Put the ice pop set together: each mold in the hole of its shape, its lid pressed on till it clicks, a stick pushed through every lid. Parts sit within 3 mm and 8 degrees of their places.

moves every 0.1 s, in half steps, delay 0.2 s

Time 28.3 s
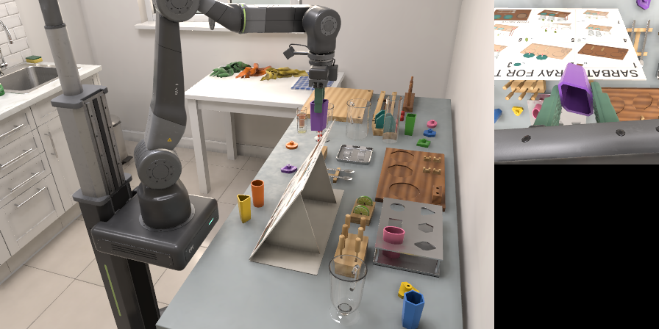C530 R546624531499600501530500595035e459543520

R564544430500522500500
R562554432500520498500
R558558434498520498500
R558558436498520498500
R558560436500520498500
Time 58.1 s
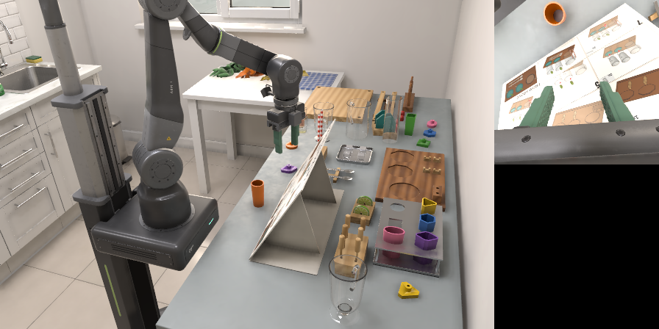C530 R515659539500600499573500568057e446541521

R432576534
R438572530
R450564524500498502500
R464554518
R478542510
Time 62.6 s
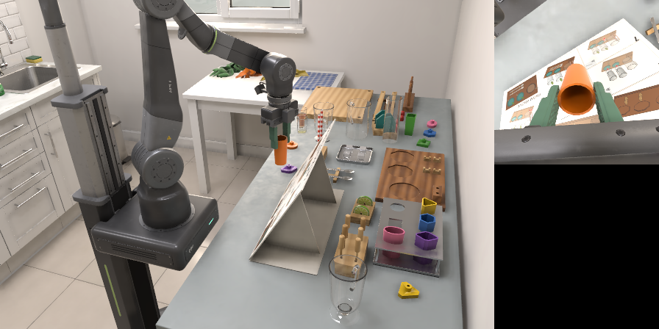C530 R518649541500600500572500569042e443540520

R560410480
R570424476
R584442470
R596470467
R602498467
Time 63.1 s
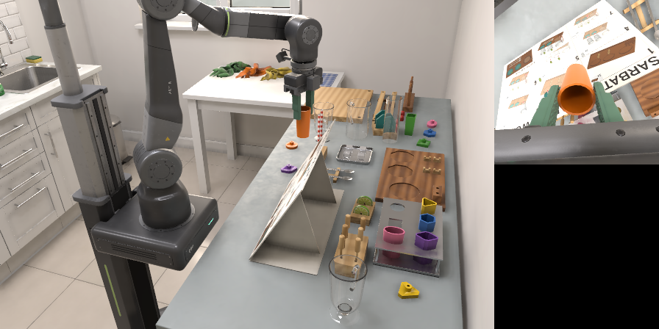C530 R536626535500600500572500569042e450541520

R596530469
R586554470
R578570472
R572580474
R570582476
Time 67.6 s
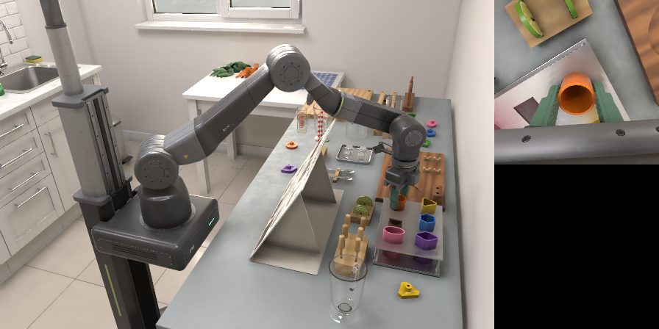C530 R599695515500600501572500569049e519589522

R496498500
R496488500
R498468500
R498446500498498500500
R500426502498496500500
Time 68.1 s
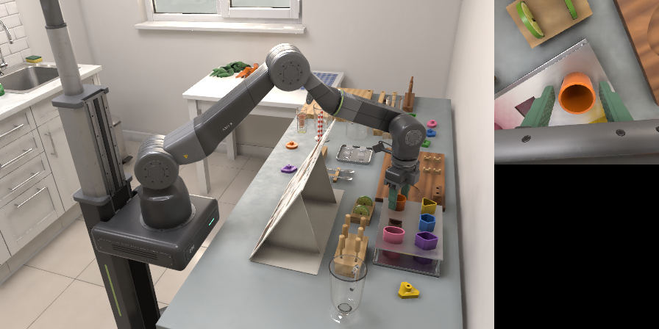C530 R598693515500600501572500569056e518588522

R504410508500492500500
R508400514502488500500
R510402518500486500500
R510408518500484500500
R508422516500486500500
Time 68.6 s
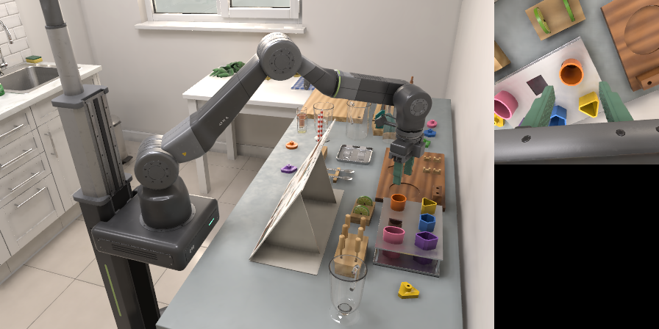C530 R601668518500600500566500575056e512580523

R504438512500490500500
R502460508500494500500
R500482502
hold
hold
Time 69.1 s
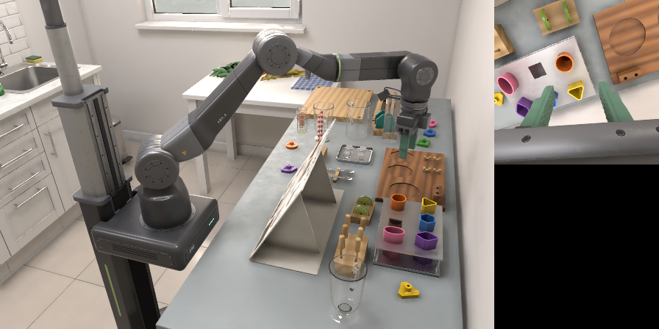C530 R602655521500600500559500581056e511578524

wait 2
B500504500
B500511500
B500518500
B499526500
R498498502 B499533500
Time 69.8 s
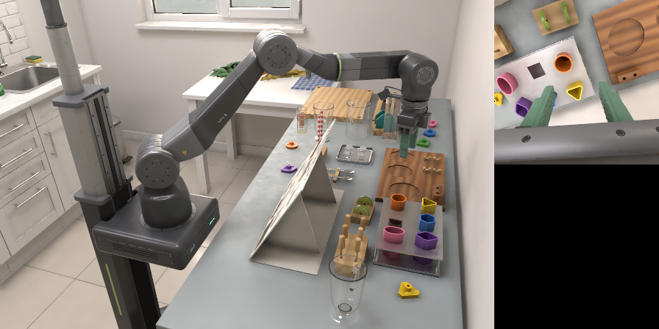C530 R603655524500600500559500580056e512578528

B499540501
B499546501
B499552500
B500557500
B499561501
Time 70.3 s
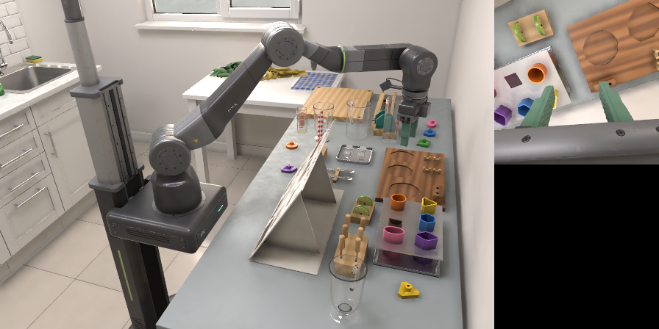C530 R610655544500600500559500581056e520578550

B499564501
B499567501
B499570501
B499571501
B499571500
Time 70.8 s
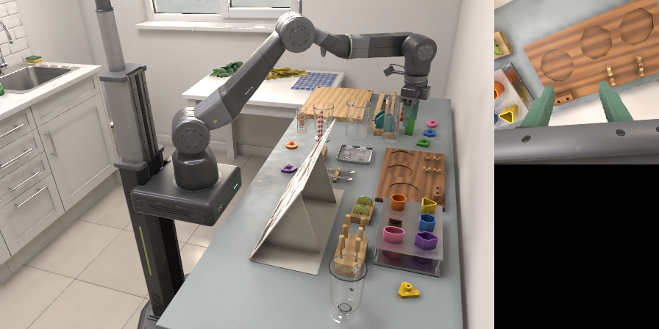C530 R622655577500600500559500581056e532578584

B499571500
B498570501
B498568501
B499565501
B500561501
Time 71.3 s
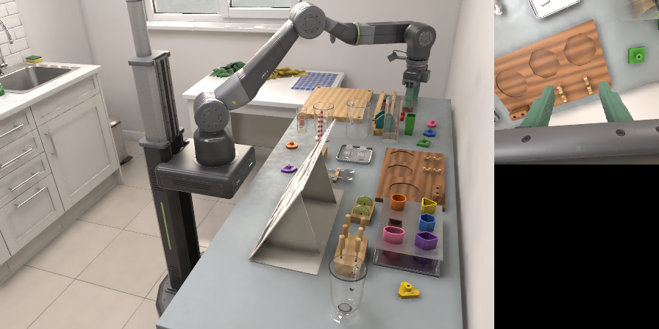C530 R635655615500600500559500581056e544578620

B499556500
B499551500
B499546501
B499540501
B499533500
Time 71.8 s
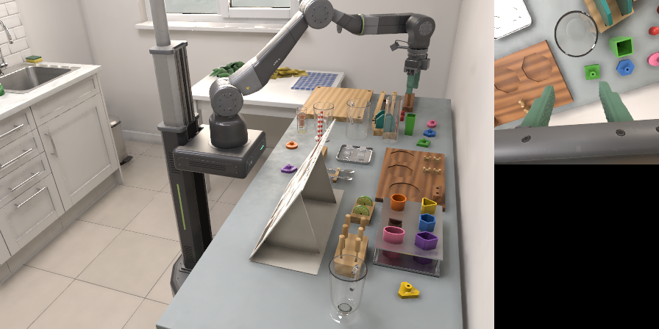C530 R645655644500600500559500581056e554578648

B500526500
B500518500
B500511500
hold
hold
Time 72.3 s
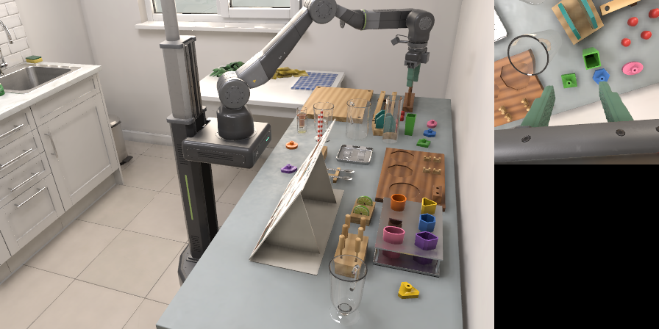C530 R650655658500600500559500581056e558578661

hold
hold
hold
hold
hold
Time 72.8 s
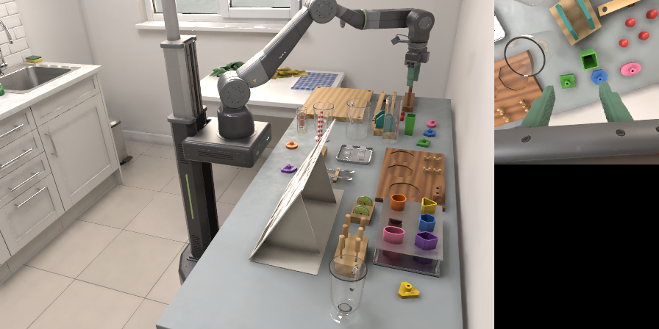C530 R650655659500600500559500581056e558578661

R500510502500496500500
R506526508500492500500
R508550510500490500500
R508568510500488500500
R508580510500486500500
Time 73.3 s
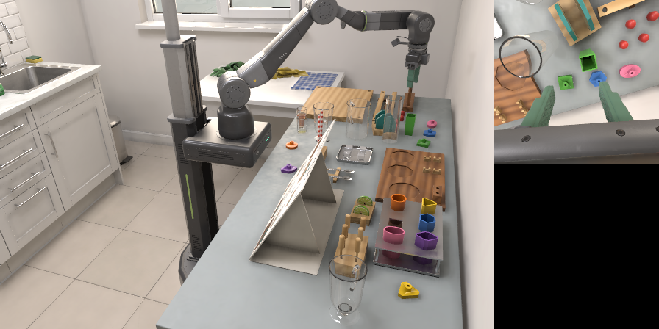C530 R651659660500600500555500583056e560581662

R510582512500486500500
R508574510500490498500
R504562508500492498500
R500544504
R500530502500498500500
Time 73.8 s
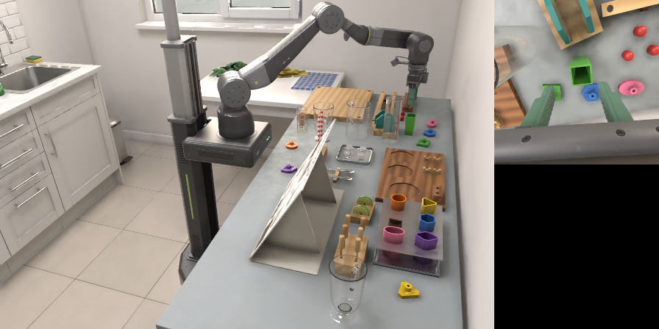C530 R654680663500600500546500589056e566591664

R498516500
hold
hold
hold
R502504500502498498495
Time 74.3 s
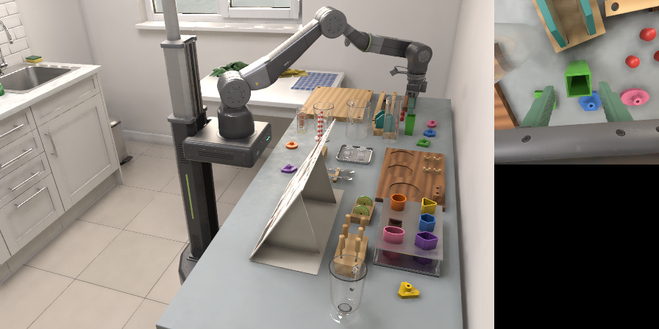C530 R654686664500600500544501590056e568593665

R506510500
R504516500
R498522500
R496532498
R498536498
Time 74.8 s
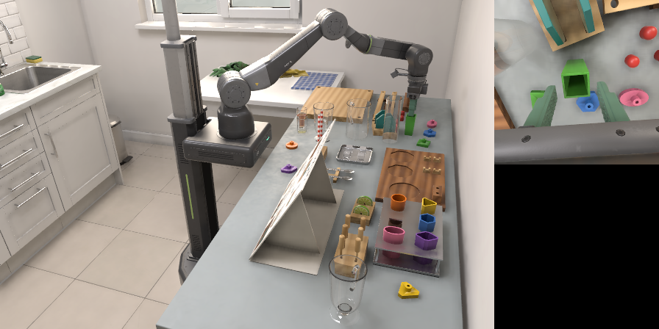C530 R655690664500600500543500590051e569595665

R498530498
R498520500
R498508500
hold
hold
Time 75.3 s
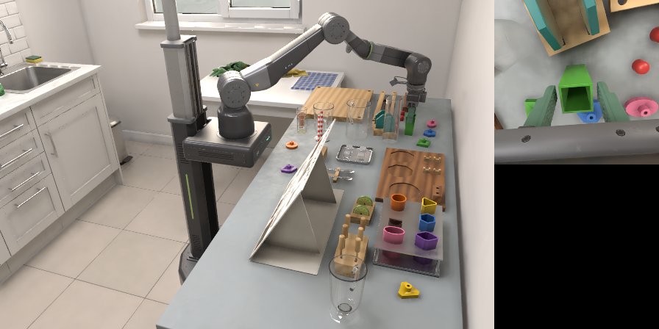C530 R655697664500600500543500590051e571599665

R496498498500500500460
R498498498500500500460
R498498498500500500460
R498498500500500500460
R496498500500500500490
R498498500500500500490
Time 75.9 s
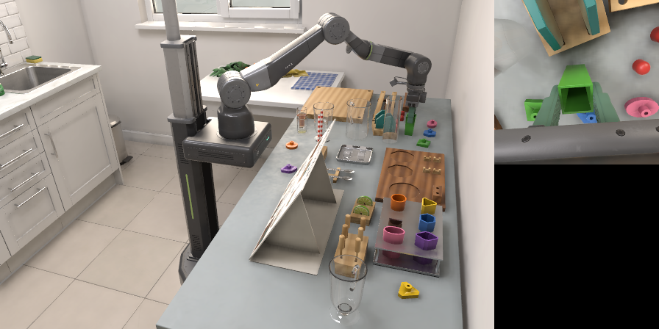C530 R655697664500600500543500590036e571599665

R498494498500500500490
R498476498
R496454494
R496434478
R494428456
R492440426
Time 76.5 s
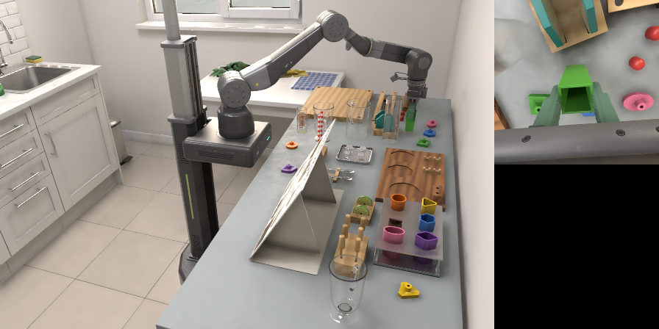C530 R655689662500600500543500590036e569594664

R489462404500498500500
R485480392
R483484390
R481486390500498500500
R479488392
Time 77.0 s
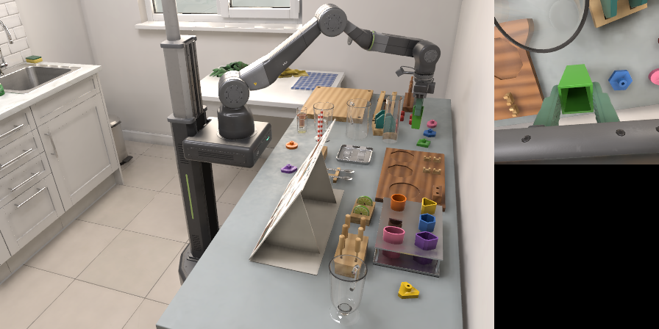C530 R653679637500600501543499590036e566588650

R477488392
R475486392498498500500
R473486392
R471488392
R467488394500498500500
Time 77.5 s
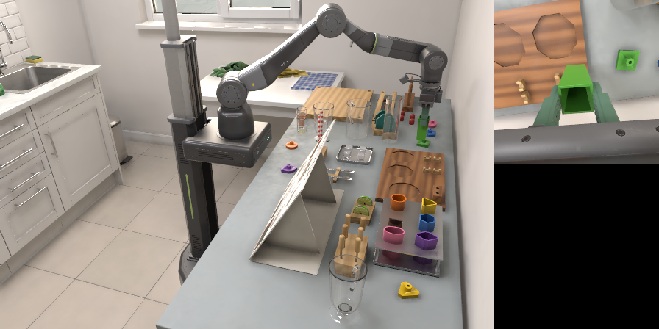C530 R647676608500600500541500591036e564585635

R465486396
R465486396
R463486396500498500500
R459488398
R457488398498498500500
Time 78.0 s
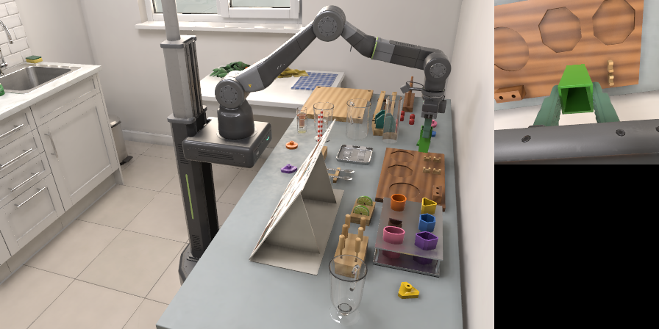C530 R638673579500600501539499592036e560585620

R455488400
R455486402
R453486402500498500500
R449488404
R447488404
